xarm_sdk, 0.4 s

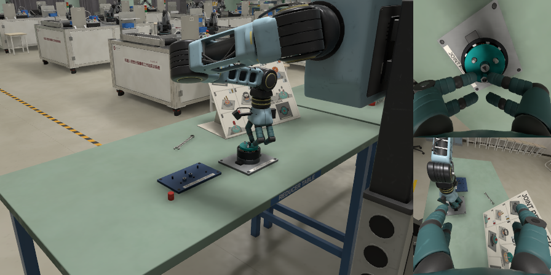R 419 -216 345, 30 76 -58, 95 -22 21, 112, tips 19 -66 131, 19 66 131, -19 66 131, -19 -66 131. L 331 0 55, 0 0 -100, 86 -51 0, 13, tips 19 14 109, 19 -15 109, -19 -14 109, -19 14 109. Base. Camera -344 885 525, 67 -64 -37, -70 -72 -1
right.set_servo_cartesian([418.8, -216.0, 344.9, 159.9, -52.2, 93.4])
right.set_gripper_position(850)
right.move_thumb(18.6, -65.9, 131.1)
right.move_index(18.6, 65.7, 131.2)
right.move_middle(-18.6, 65.7, 131.2)
right.move_ring(-18.6, -65.7, 131.2)
left.set_servo_cartesian([330.8, 0.0, 55.4, 179.8, 0.0, 59.7])
left.set_gripper_position(99)
left.move_thumb(18.6, 14.3, 108.6)
left.move_index(18.6, -14.9, 109.2)
left.move_middle(-18.6, -13.8, 108.8)
left.move_ring(-18.6, 14.1, 108.9)
base.move(0.0, 0.0, 0.0)

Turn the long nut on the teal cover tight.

right.set_servo_cartesian([418.0, -217.6, 345.2, 159.7, -52.2, 93.4])
left.set_servo_cartesian([317.6, -9.8, 55.3, 180.0, 0.0, 59.6])
left.set_gripper_position(91)
left.move_thumb(18.6, 14.1, 109.5)
left.move_index(18.6, -14.7, 108.8)
left.move_middle(-18.6, -13.4, 108.2)
left.move_ring(-18.6, 14.3, 109.1)
base.move(0.1, 0.1, 0.0)
